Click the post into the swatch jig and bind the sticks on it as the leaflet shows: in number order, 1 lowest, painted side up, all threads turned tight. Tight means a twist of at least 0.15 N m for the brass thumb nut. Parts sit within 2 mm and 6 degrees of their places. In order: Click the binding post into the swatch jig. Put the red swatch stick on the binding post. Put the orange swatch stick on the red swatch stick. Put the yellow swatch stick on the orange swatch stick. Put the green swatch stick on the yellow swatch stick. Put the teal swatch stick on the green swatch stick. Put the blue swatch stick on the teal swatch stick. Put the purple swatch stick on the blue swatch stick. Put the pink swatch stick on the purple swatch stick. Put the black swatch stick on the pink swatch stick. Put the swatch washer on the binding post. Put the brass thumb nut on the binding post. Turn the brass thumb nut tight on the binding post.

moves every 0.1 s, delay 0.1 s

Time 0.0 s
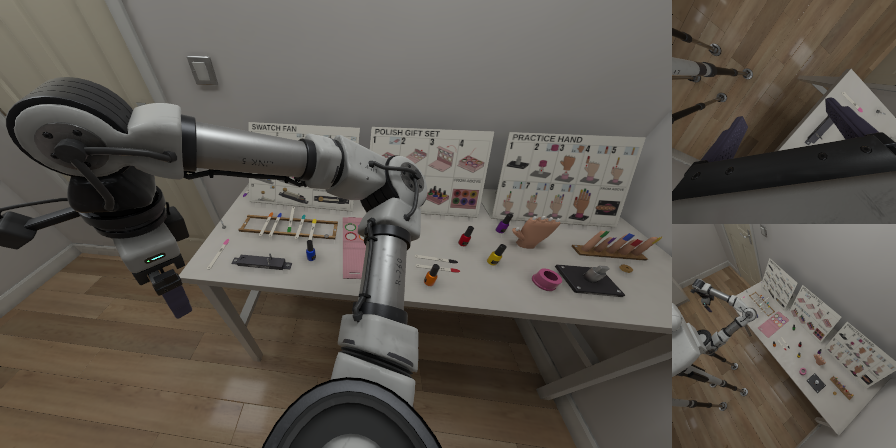C542 R436575296480598500430486570110e524553326

hold
B504501500
B516503500
B531507500
B544510500
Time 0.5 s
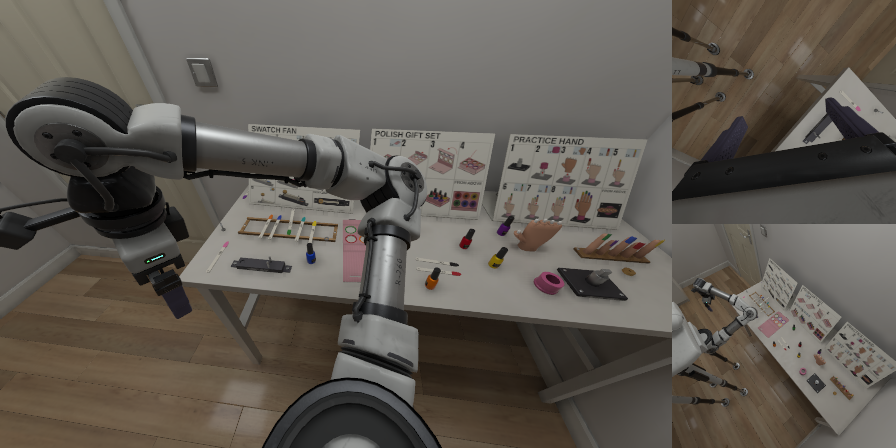C542 R436574296480598500430486570110e524553325

B552511500
B554512500
B551511499
B544510499
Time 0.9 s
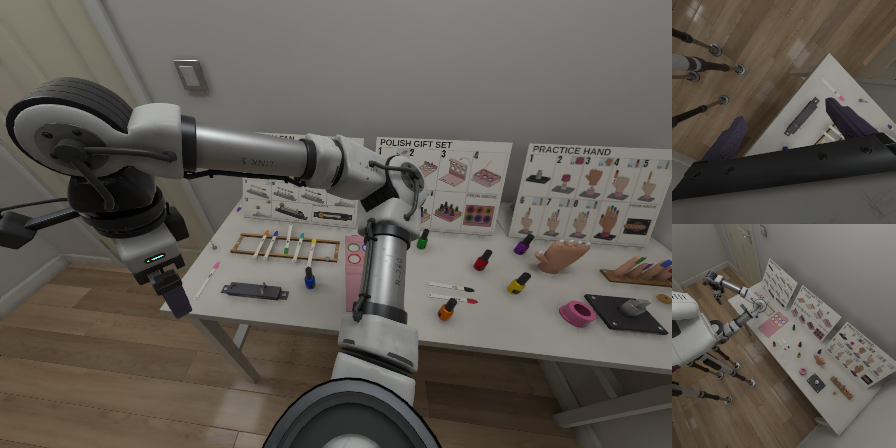C542 R436575296480598500430486570110e524553323

B532507500
B517504500
hold
hold
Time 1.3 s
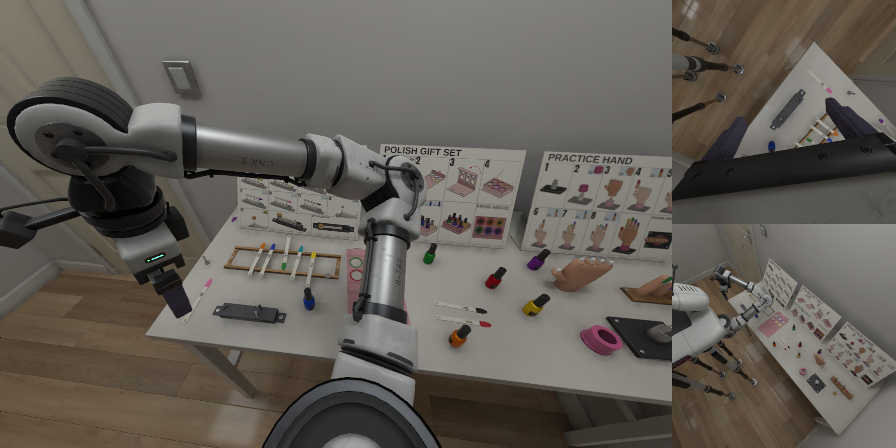C542 R436575296480598499430486570110e524553326

hold
hold
hold
hold
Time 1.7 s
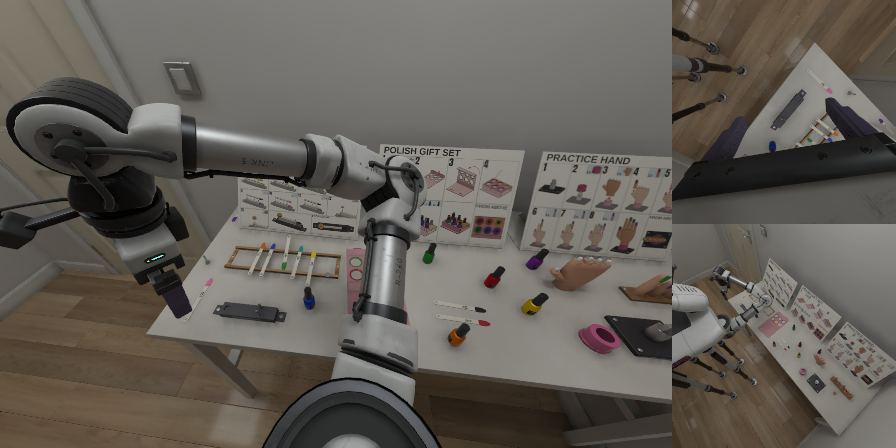C542 R436575296480598500430486570110e524553326

R493505510503506502500
R486510521505513503491
R483515527506519505500
R483519530507523507476
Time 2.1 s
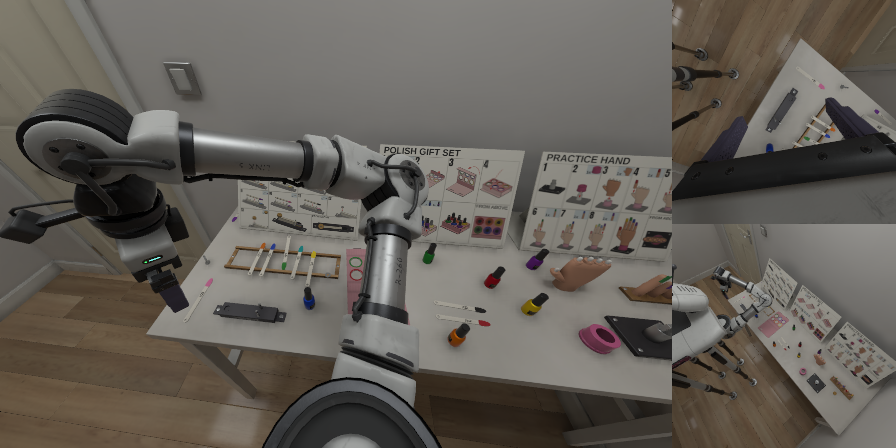C542 R432577302478597507441481578110e524552326

R485521530506525508500
R486521530504526509473
R485522531501527509500e499505502
R483524532498527509483
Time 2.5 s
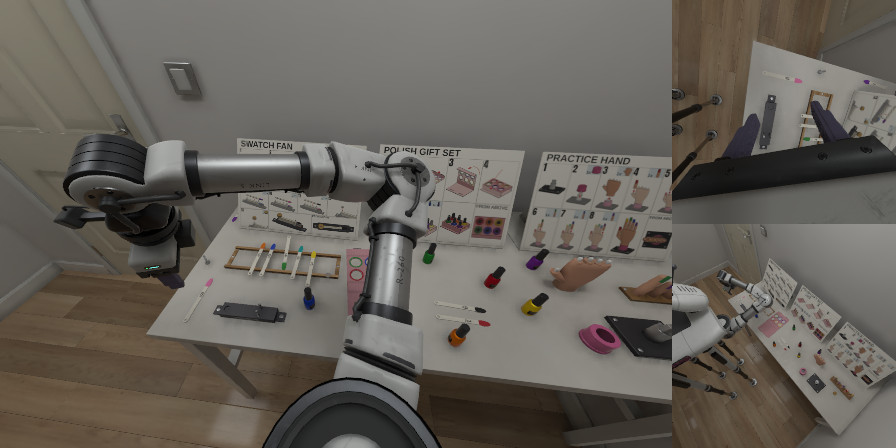C542 R426587316473593524477470592070e526551325

R481524533496526509500
R481524534495526509484
R481524533494527509500
R481523533493527508500
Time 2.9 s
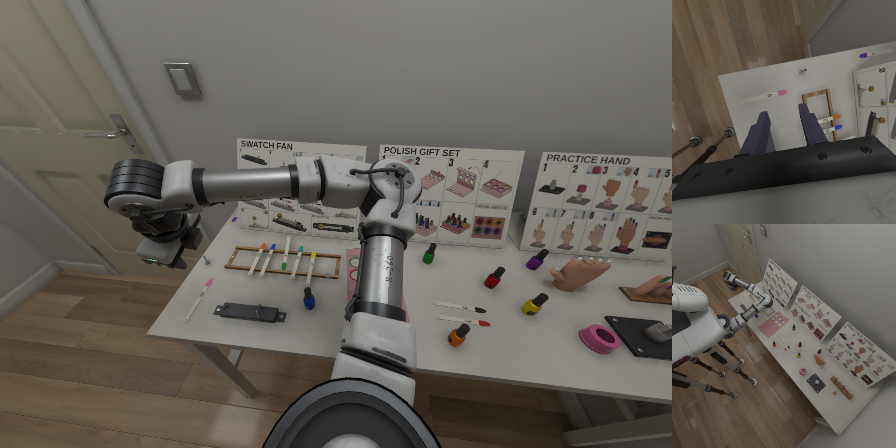C542 R418597330472591529518475595040e523555327

R480519533493526508500
R481517533493526509500
R481517532493525509500
R483519530494524508500
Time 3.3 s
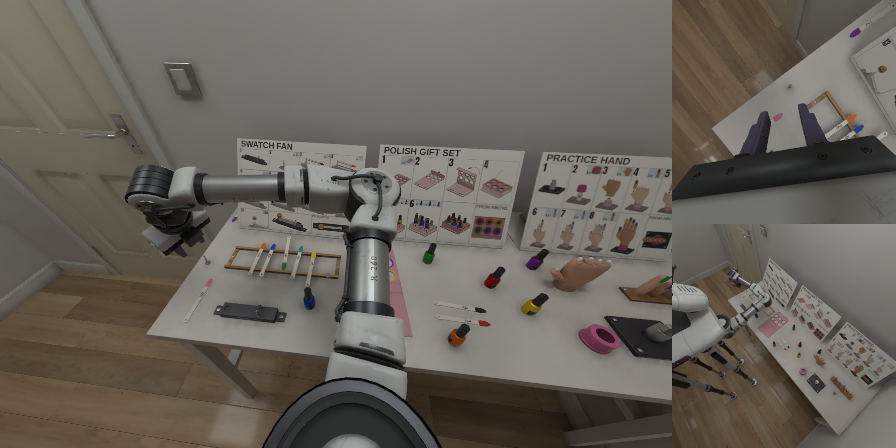C542 R410606345472591530556490582040e516560330

R486526524496519506500
R490532516498513505500
R495529508499507503500e496520503
R498522503
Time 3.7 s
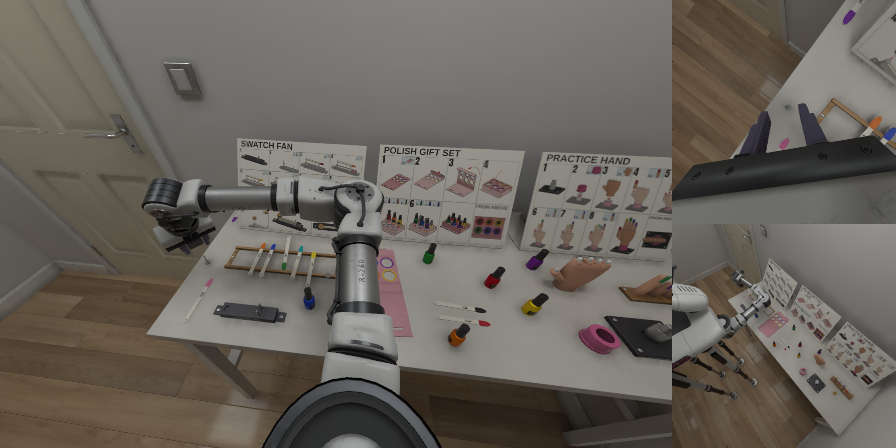C542 R405618354472591532575500566040e511567332

R499512501
R500505500
hold
hold
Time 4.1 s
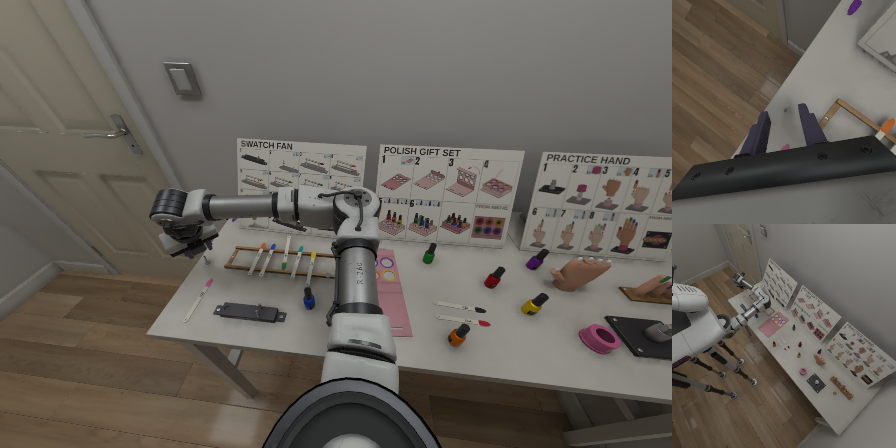C542 R405622355472590532576500565040e510571332

hold
hold
hold
R500500499
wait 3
R497506503500500500484
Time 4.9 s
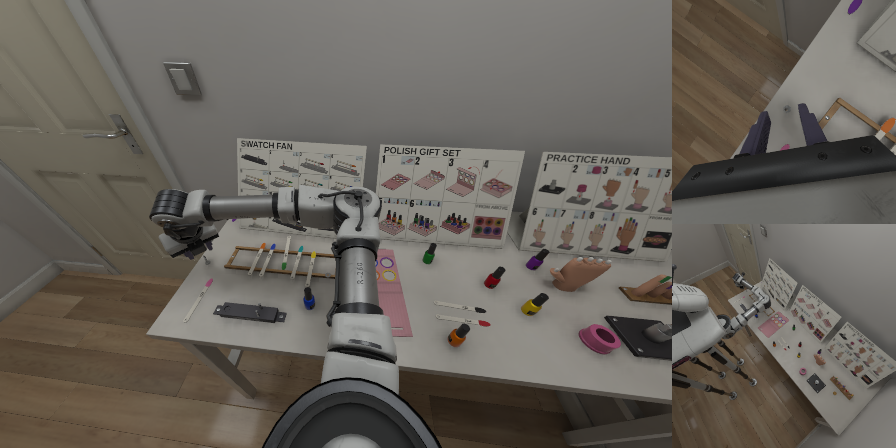C542 R405622354472590532576500565040e511571332

R495513505
R496519504
R498521502
R499517501
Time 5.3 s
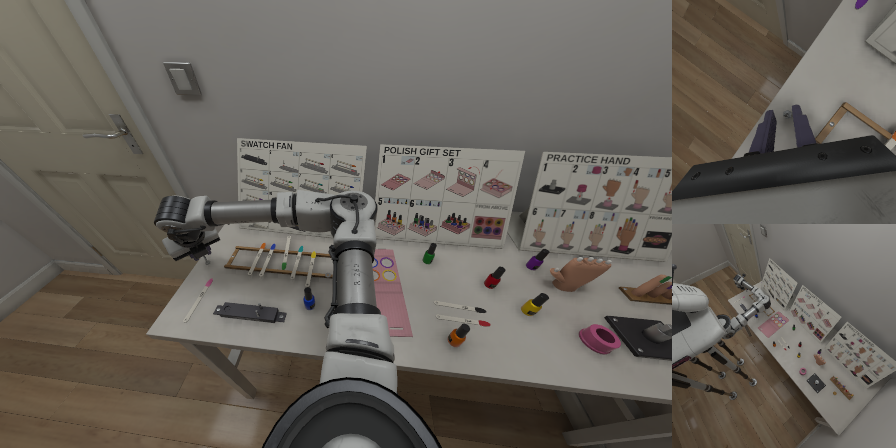C542 R403629356472591532576500565024e509574333

R500512500
R500506500
hold
R500500500
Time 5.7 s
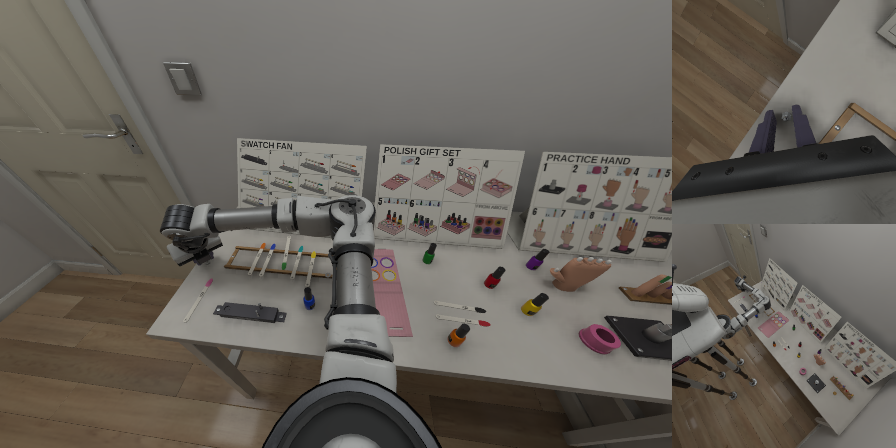C542 R403633356472590532576500565024e509577333

R500500499500499500476
hold
hold
hold
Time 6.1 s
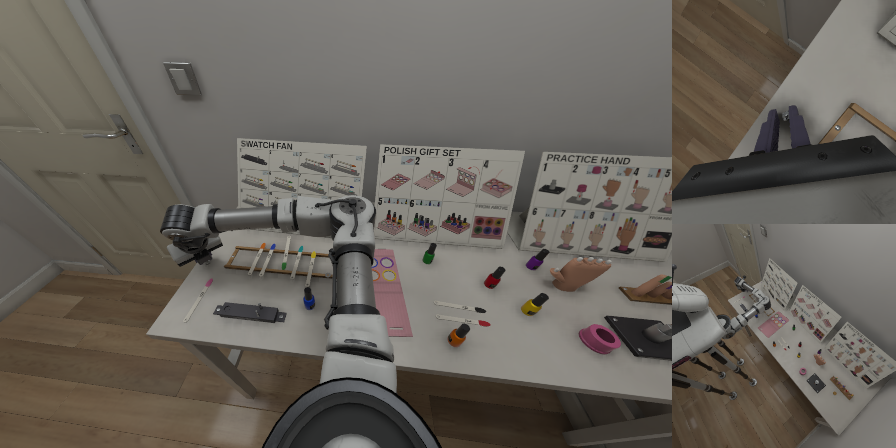C542 R403633356472590532575500566008e509577333

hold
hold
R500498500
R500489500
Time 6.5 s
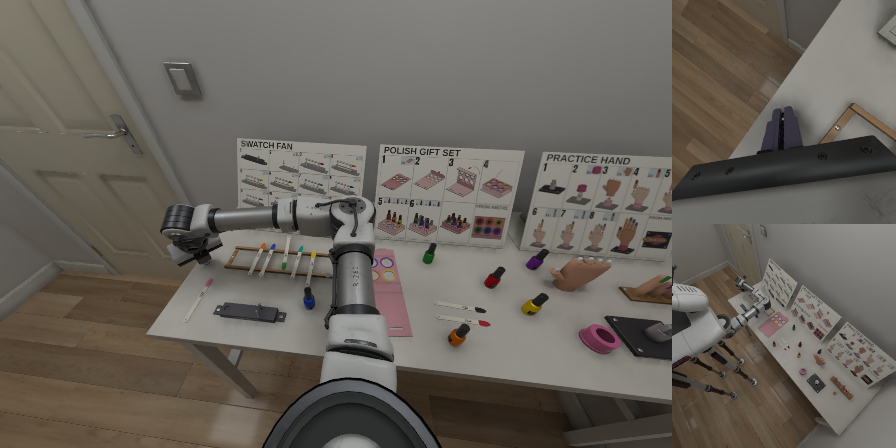C542 R403633356472590532575500566004e509577333

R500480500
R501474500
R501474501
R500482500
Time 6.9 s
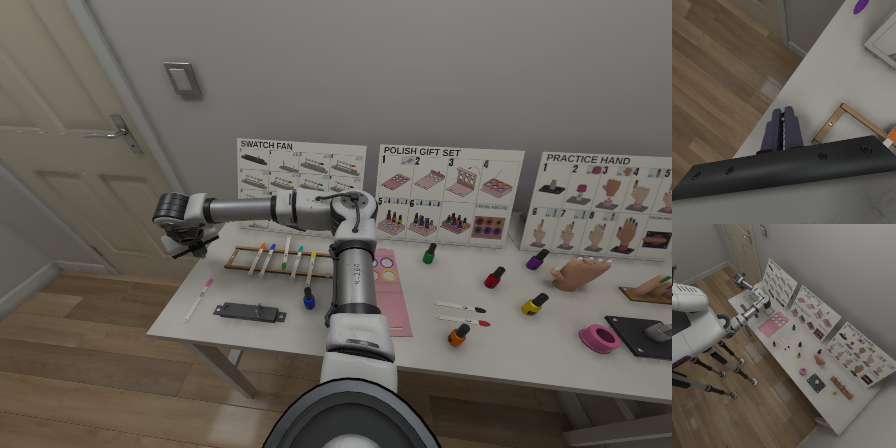C542 R403624356472590532575500566005e509573333

R500492500
hold
hold
hold
R502490496500502500500
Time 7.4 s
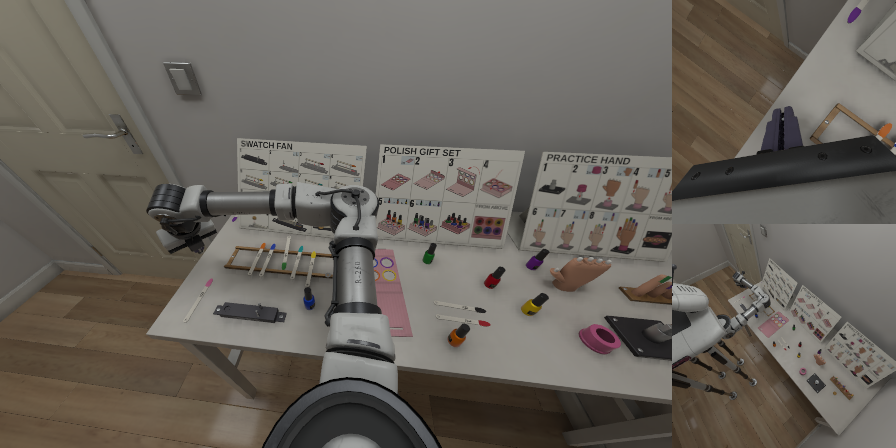C542 R403620356472590532575500566004e509570332

R506480490500504500500
R513474481499506501500
R519475473498508502500
R523481467497511502500
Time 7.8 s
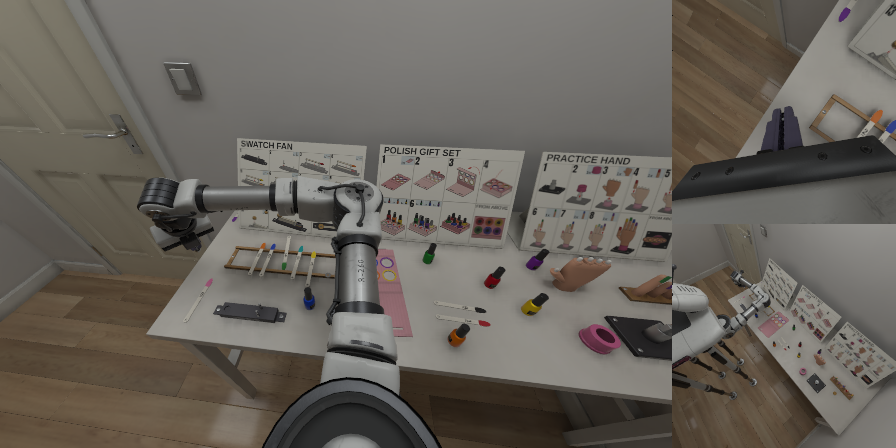C542 R406613351473590533579501562004e511566332

R526489461496513502500
R528495458496513502500
R529498458496514501500
R529498459498515499500
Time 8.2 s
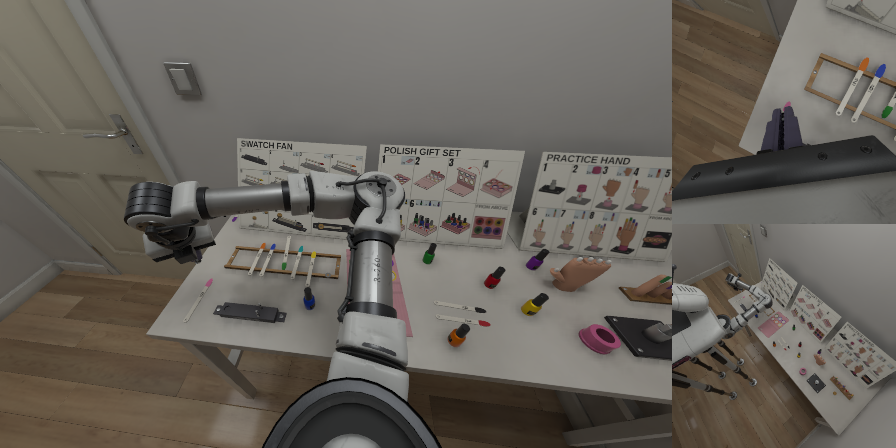C542 R417607335475591534588507547004e519562330

R528497460500515498500
R527495464502514496500
R524494469503512495500
R517497478503509496500e489487498
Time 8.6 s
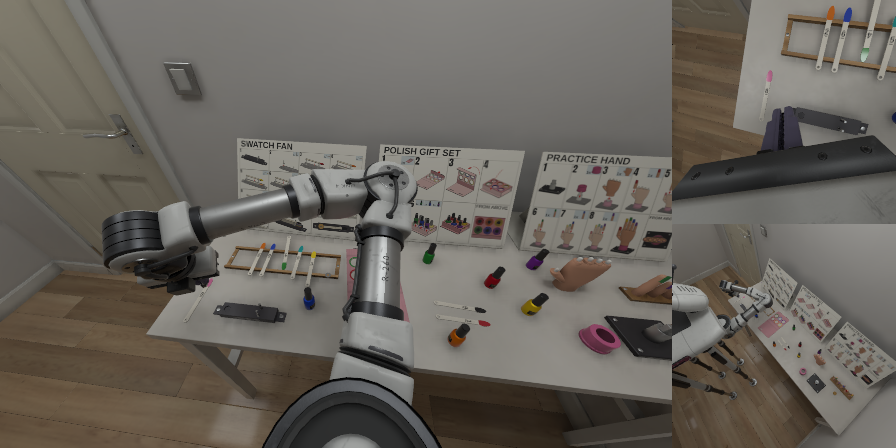C542 R428606318485591538596505527004e521555328

R510500487502506497500
R504502494
hold
hold
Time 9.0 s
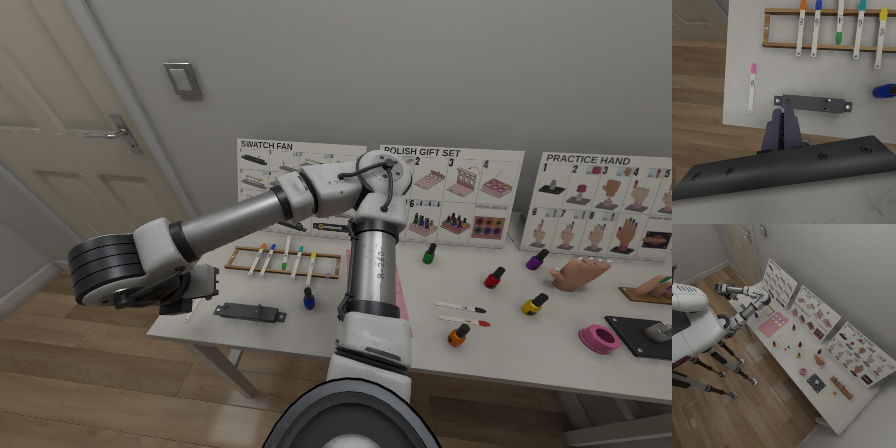C542 R433605311492590542598500517004e518551327

hold
R501511500
R502523500
R502531499500499500500
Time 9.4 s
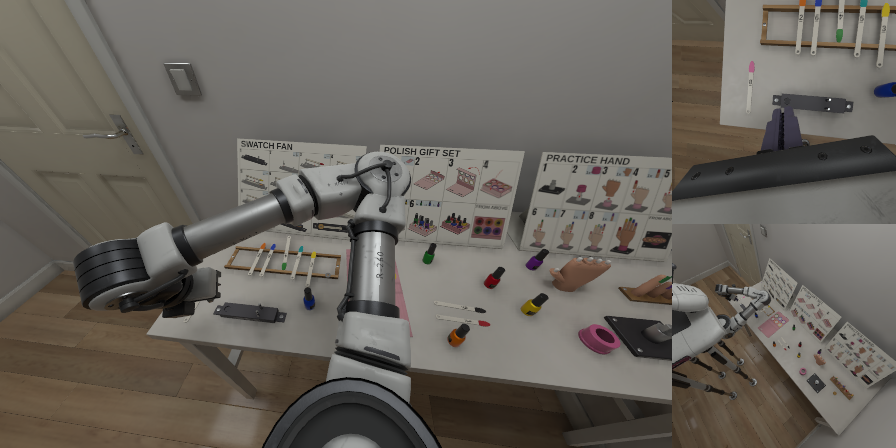C542 R434609311492590542598500517004e518552327

R501534499
R501529499
R501521499
R500511499
